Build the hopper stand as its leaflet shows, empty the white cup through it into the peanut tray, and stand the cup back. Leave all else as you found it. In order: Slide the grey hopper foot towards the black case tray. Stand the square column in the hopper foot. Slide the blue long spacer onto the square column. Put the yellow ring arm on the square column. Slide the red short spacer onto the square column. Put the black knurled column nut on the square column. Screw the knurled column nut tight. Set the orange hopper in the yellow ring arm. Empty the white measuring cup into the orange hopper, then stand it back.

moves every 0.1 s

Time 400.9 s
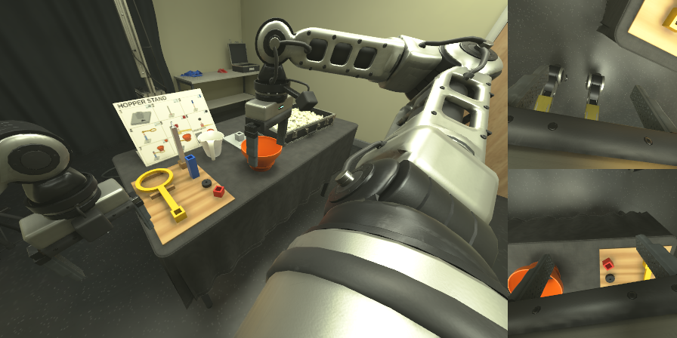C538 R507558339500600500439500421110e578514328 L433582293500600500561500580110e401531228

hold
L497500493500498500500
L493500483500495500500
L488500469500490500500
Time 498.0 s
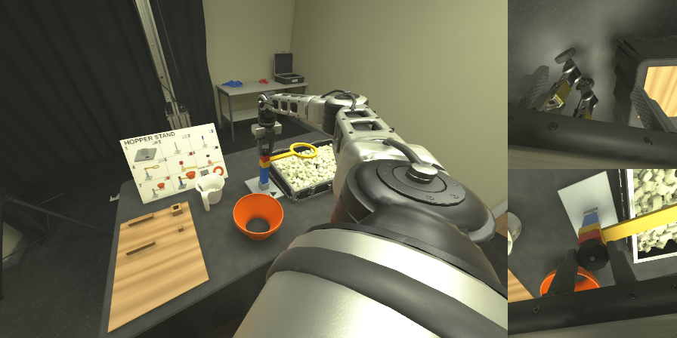C538 R511600407500600500596500528039e550537346 L404582215500600500480500598110e402533143

R499500499500550500500
R499500499500550500500
R499500499500551500500
R499500499500549500500
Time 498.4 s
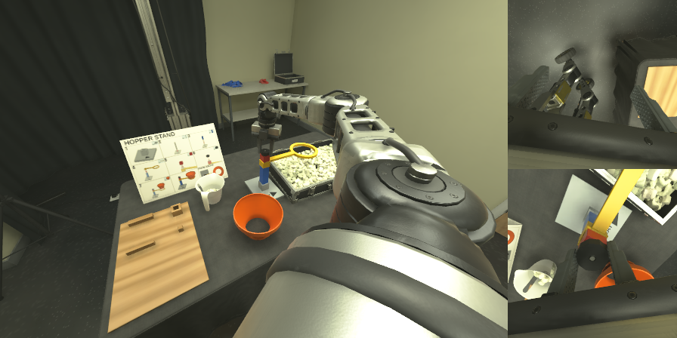C538 R511600407500600500590501456039e550537347 L404582215500600500480500598110e402533143

R499500499500541500500
R499500499499533500500
R499500499499527500500e499496501
R499500499500521500500
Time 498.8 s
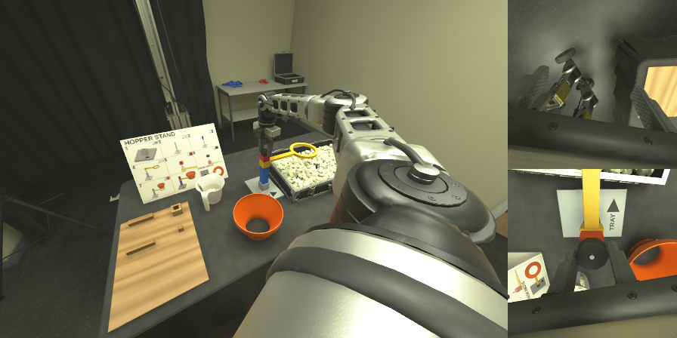C538 R511600406500600500562500421040e550536347 L404582215500600500480500598110e402533143

R500500500500513500500
R500500501
hold
hold
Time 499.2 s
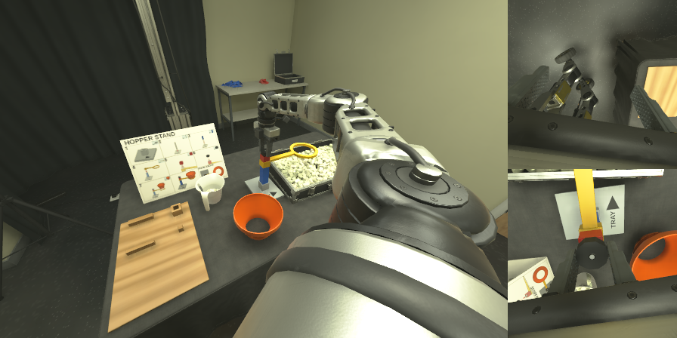C538 R511600407500600500556500417038e550536347 L404582215500600500480500598110e402533143

R500500500500520500500
R500500500500536500500
R500500500500527500500
R501500500500512500490
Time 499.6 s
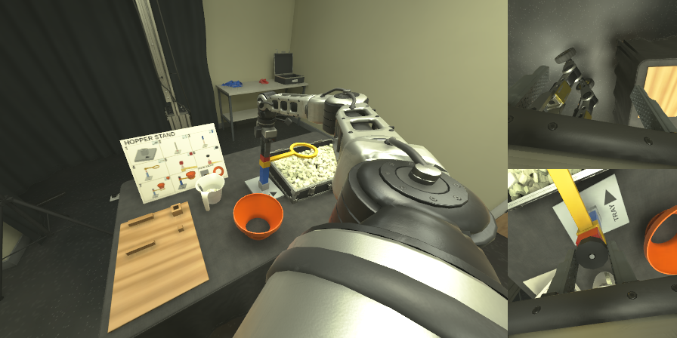C538 R511600406499600500526500403039e550536347 L404582215500600500480500598110e402533143

R501500500500504500490
R501500500500502500490
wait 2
R501500500500502499521
hold
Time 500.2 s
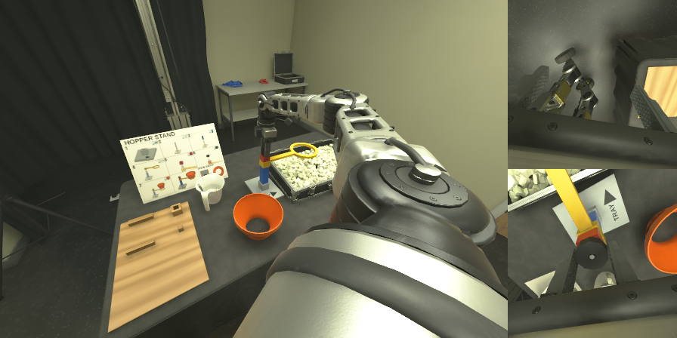C538 R511600406500600500525500403056e550536347 L404582215500600500480500598110e402533143

hold
hold
hold
hold
R499488500
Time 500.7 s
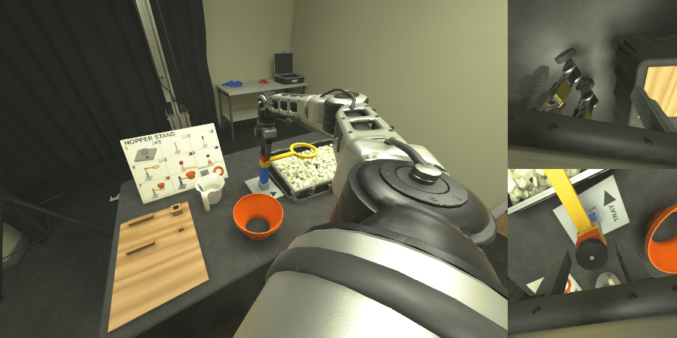C538 R511600407500600500524500403060e550536347 L404582215500600500480500598110e402533143

R498477498
R492473485497501500500
R485478471493503499490
R481496462491504499500
